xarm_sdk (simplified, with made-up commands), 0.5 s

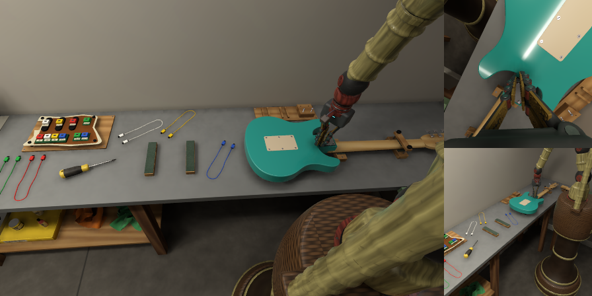R 500 -95 105, -1 0 -100, 79 61 -1, 7. Base. Camera -89 362 832, 62 -7 -78, -7 -100 3
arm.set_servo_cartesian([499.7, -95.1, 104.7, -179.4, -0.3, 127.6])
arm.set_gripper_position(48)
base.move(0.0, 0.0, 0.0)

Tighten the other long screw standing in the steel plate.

arm.set_servo_cartesian([507.1, -94.4, 103.9, -179.6, -0.1, 58.6])
arm.set_gripper_position(3)
base.move(0.2, -0.2, 0.0)
